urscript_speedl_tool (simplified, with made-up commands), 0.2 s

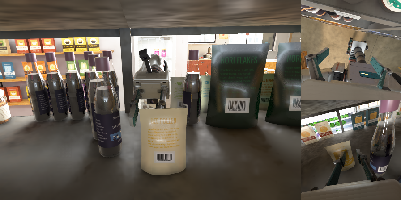R -15 165 389, -12 26 -96, -99 0 12, 40. L 717 288 881, 0 100 0, -100 0 -8, 144. Camera 1725, -1 31 95, 100 2 0

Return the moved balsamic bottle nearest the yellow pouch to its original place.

right: speedl(in_tool([0.060, 0.035, -0.128, -0.16, 0.14, 0.04]), a=5)
right: rq_move(179)
left: speedl(in_tool([0.000, 0.000, 0.000, 0.00, 0.00, 0.00]), a=5)
left: rq_move(0)
